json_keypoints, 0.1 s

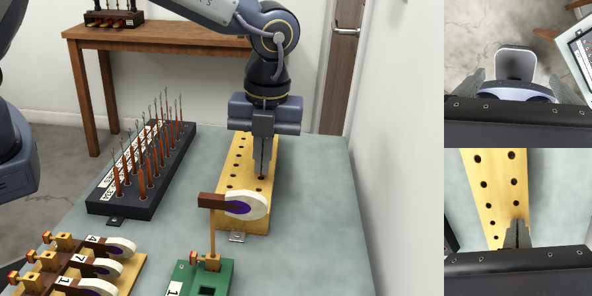R 418 -568 70, 0 0 -100, 65 -76 0, 1. L 377 -5 286, 0 0 -100, 0 -100 0, 110. Camera 23 -953 417, 54 68 -50, 78 -63 0
{"right": {"points": [417.9, -568.1, 189.9, 410.7, -559.7, 70.0, 424.6, -575.8, 69.9]}, "left": {"points": [377.7, -5.3, 405.7, 377.5, -70.0, 285.6, 377.5, 60.0, 285.8]}}

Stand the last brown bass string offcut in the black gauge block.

{"right": {"points": [418.1, -568.5, 195.7, 411.2, -560.5, 75.7, 424.4, -575.7, 75.6]}, "left": {"points": [377.8, -5.0, 405.7, 377.5, -70.0, 285.7, 377.4, 60.0, 285.7]}}
